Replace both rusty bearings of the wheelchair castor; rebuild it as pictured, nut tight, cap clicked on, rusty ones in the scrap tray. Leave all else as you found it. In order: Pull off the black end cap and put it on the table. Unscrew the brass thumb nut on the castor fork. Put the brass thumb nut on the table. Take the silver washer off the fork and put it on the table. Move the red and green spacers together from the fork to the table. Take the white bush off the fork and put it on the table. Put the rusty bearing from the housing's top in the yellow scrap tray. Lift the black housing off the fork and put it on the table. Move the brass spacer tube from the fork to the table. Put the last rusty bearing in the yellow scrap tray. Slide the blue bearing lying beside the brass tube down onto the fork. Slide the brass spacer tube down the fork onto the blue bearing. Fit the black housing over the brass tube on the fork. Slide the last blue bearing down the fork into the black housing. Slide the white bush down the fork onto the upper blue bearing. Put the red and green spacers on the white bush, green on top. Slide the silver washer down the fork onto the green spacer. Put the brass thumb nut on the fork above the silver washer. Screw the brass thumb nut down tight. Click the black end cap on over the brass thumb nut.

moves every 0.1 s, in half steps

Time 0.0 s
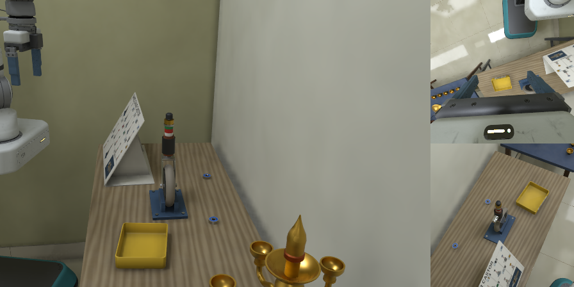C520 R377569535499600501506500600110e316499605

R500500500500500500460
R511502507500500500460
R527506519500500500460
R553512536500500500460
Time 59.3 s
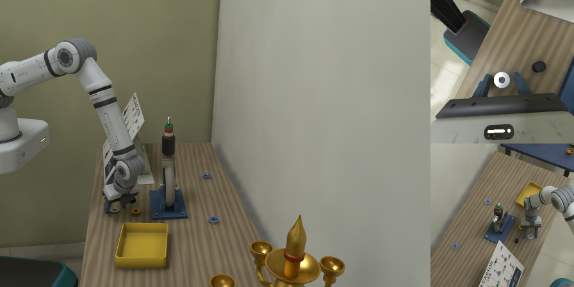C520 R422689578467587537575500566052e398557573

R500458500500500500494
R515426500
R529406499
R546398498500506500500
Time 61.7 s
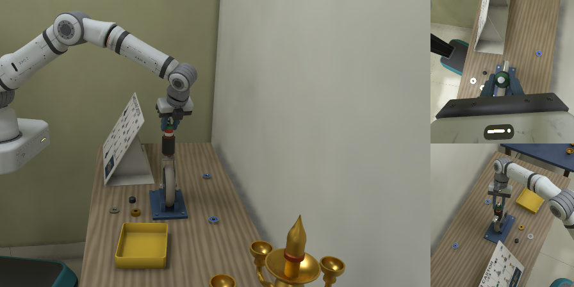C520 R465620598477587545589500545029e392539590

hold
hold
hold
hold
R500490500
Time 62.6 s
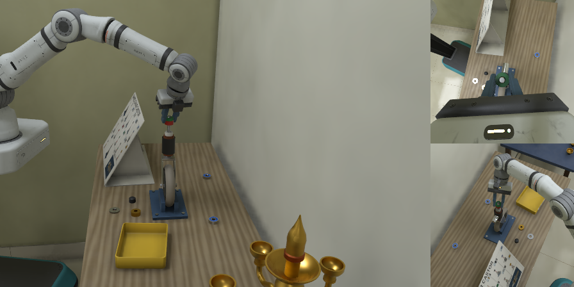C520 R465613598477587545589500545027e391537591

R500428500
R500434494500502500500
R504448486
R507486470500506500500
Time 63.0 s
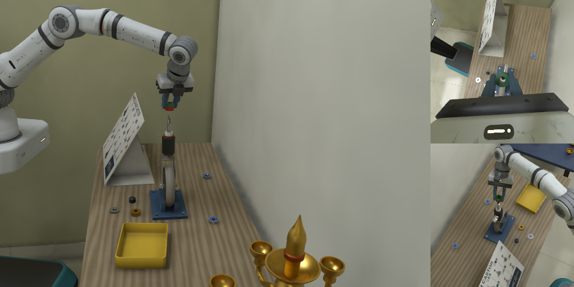C520 R466599596478587545590500544027e389535590

R513526456500510500500
R517560442500516500500
R519580433500520500500
R521590433500526500500
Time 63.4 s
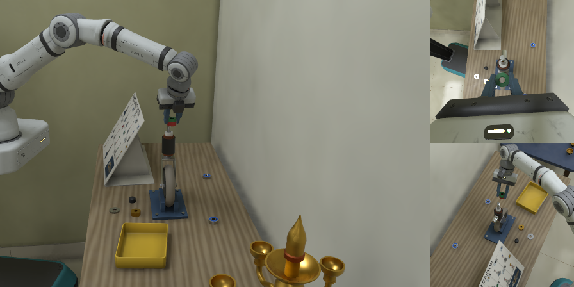C520 R469609586482587547594500535027e391540584

R522594432500532500500
R522596432499532498500
R521596433499532498500
R520598437500530500500
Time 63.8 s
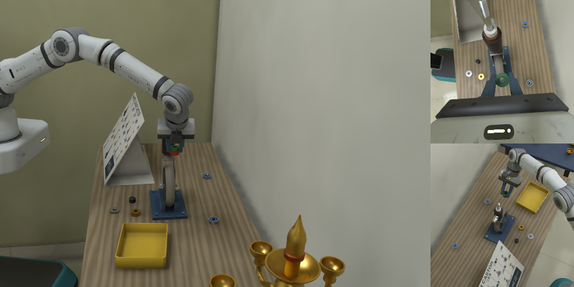C520 R474631571495587550599500510027e395549575

R519602440500528500500
R515606449499524498500
R514608458499520498500
R509612470498512501500
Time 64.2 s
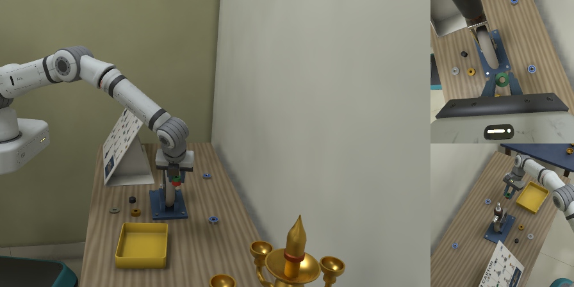C520 R477653561502586550600500495027e398562568

R506616479
R503618489
R501614496499500498500
R501602497
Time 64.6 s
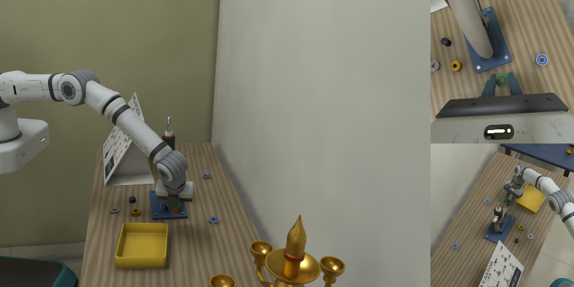C520 R478674559502587550600501494027e402579565

R502584499
R500556500
R498532501
R500514500
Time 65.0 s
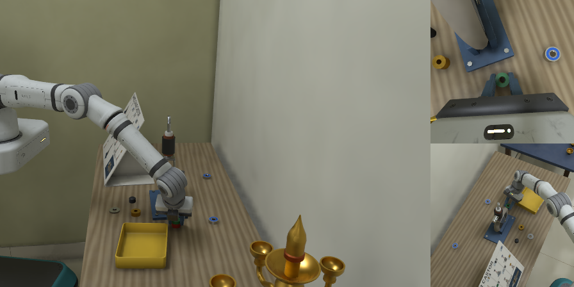C520 R478687559503587550600500494027e403589564

R500506500500500500519
R500500500
hold
hold
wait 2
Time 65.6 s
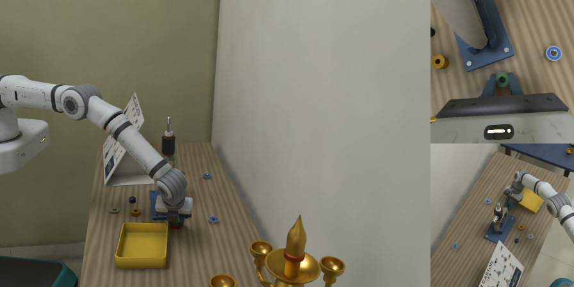C520 R478688559503587550600500494027e403590564

hold
hold
hold
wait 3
R500480500
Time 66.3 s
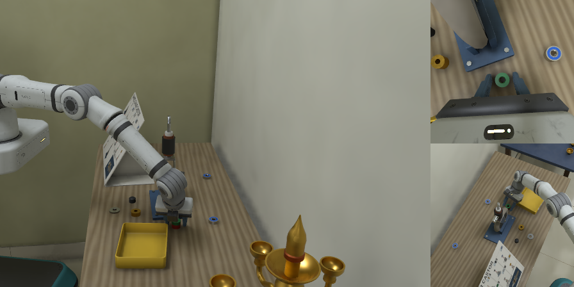C520 R478688559503587550600500494046e403590564

R500456500
R499424503
R497404505500500500497
R497390511500496500500
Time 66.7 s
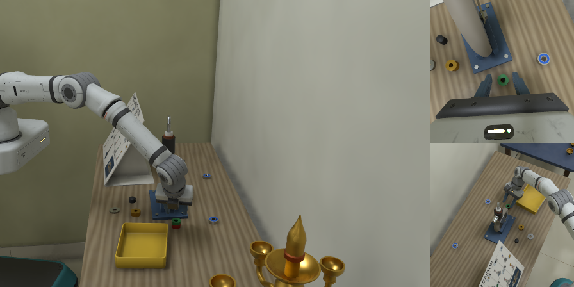C520 R478675559503587550600500494043e402579565

R495388516500490500500
R491390526500482500500
R489392533501474502500
R489394539501470502500
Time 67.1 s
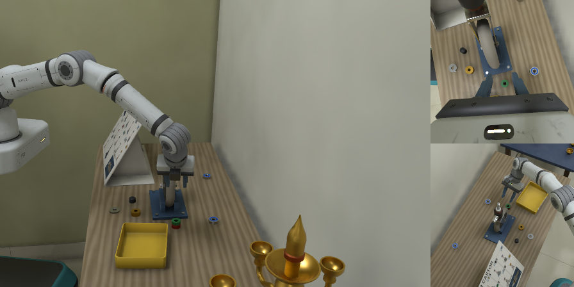C520 R476652564498587549600500505043e399564569

R490396541500470500500
R487398546500468500500
R485398551501468502500
R487404557501472502500
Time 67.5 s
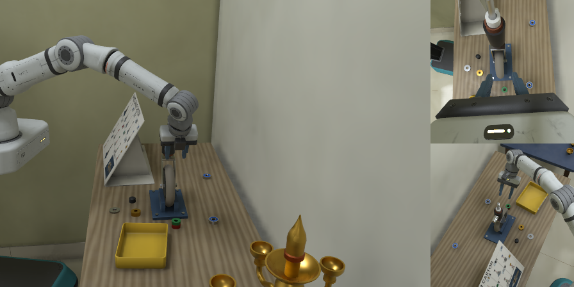C520 R474634572488587548597500524043e398554576

R486410561500476500500
R482428569502478499500
R479452572500478500500
R476492571501486502500
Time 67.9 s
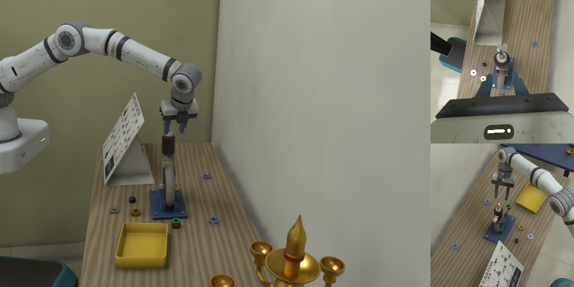C520 R471617585480587545591500540043e395545584

R473522567
R477536552
R484528535500500500460
R493518517500500500460
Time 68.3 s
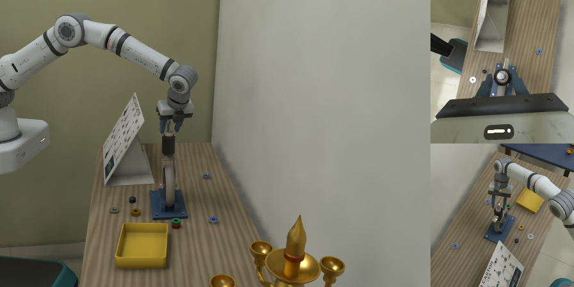C520 R466622597478587544590500544043e393540590

R498506507500500500460
R500500500500500500462
hold
R500500500
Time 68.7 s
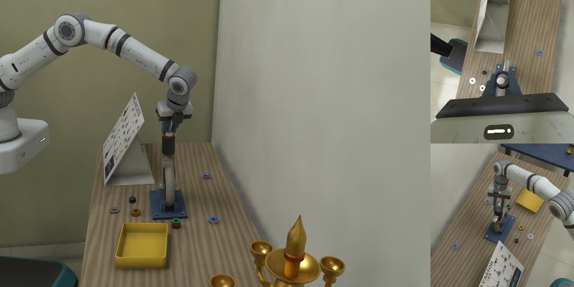C520 R465623598477587544590501545024e393540590

hold
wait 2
R500486500
R500470500
R500450500
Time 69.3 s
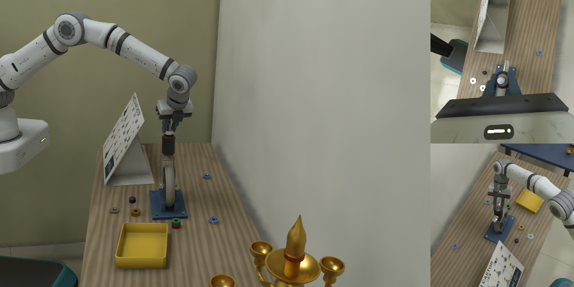C520 R465620598477587544590501545024e392539590

R500436500
R498424501
R497418499
R496426495
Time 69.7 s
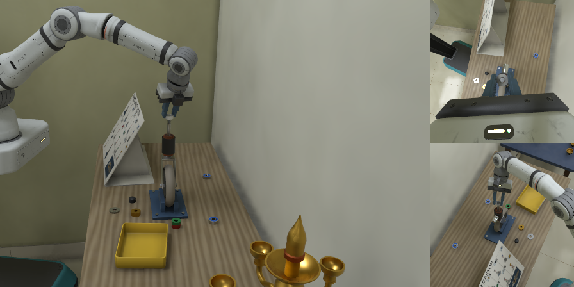C520 R465608598478587544590500545024e389535591

R496446487502502499500
R491486471502506499500
R486526456500512500500
R484562442500516500500
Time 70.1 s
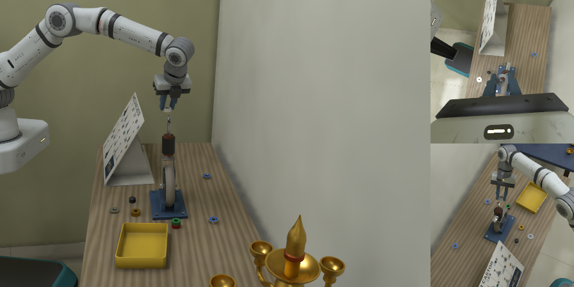C520 R464601593480587546591500541024e387533588

R481580435500520500500
R480590431500526500500
R481594433500532500500
R483596434498532501500
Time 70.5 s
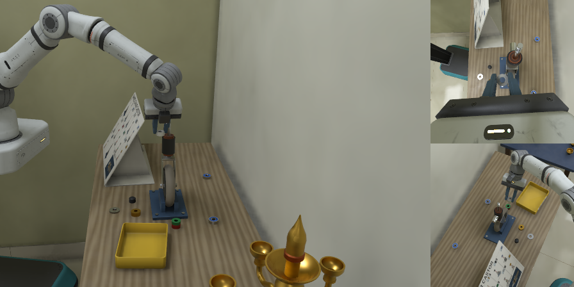C520 R460616581487586549596500527024e385534581

R483598434498530501500
R482598436500530500500
R483602440500528500500
R486604450499524498500
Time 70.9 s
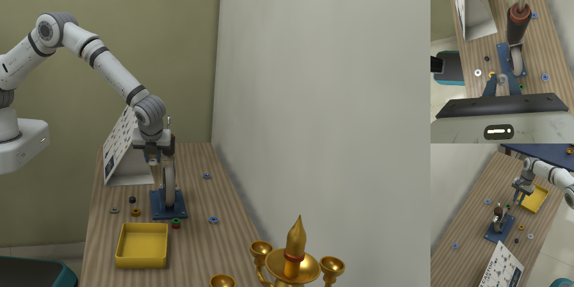C520 R456639567498586551600500503024e386540572

R489610459497520499500
R493614471
R495616478
R498618488500500500500
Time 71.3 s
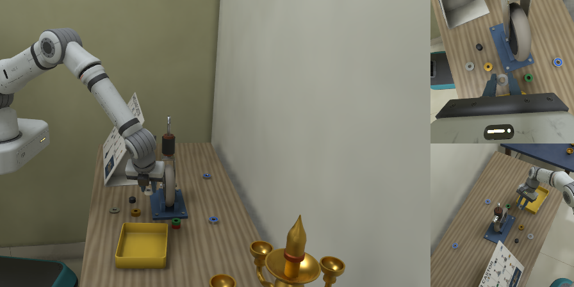C520 R455663560503587550600500494024e391551565

R498614494
R499602498
R500584500
R500556500
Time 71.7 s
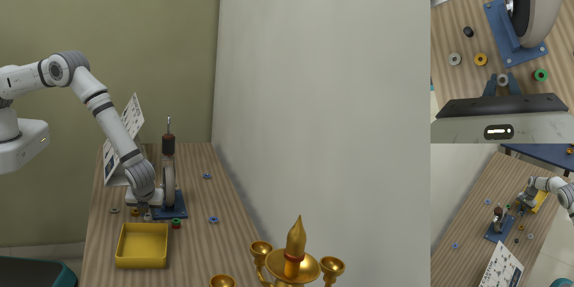C520 R455684559503587550600500494024e396566561

R498532501
R500514500
R500506500500500500519
hold
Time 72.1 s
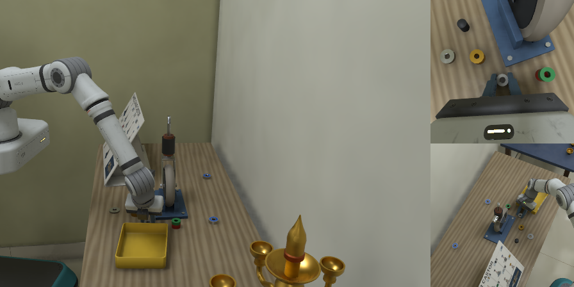C520 R455688559503587550600500494024e397569561

hold
hold
hold
hold
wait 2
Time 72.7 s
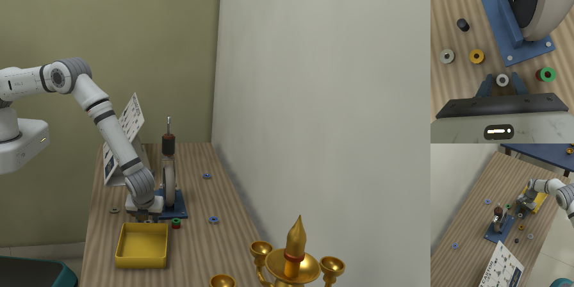C520 R455688559503587550600500494043e397569561

R500478500
R500454500
R500422500
R499402503
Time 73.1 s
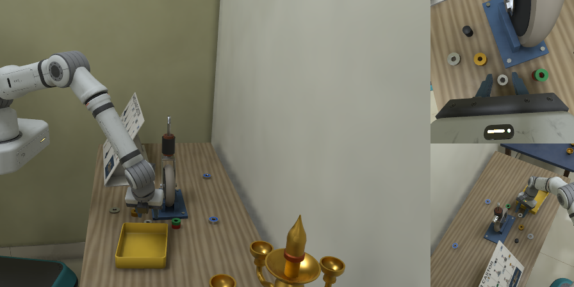C520 R455680559503587550600500494043e395563562

R502388506
R506386511500500500497
R510388518500498500497
R515392527500492500500
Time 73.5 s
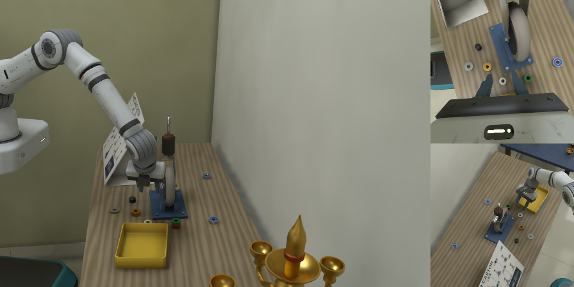C520 R456657561503587550600500494042e390548566

R520398538501480502500
R526404548501468502500
R531412557500464500500
R533416563500464500500
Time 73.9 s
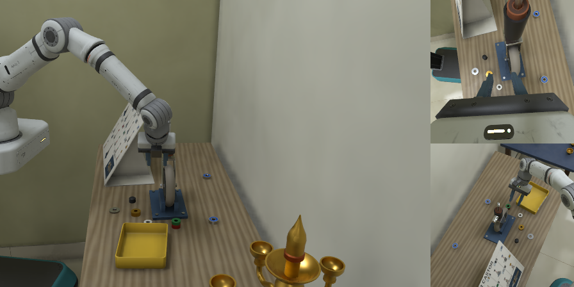C520 R461638570493587549599500513040e389542574

R534420567500462500500
R534426567502462499500
R527440565502466499500
R517458562500472500500
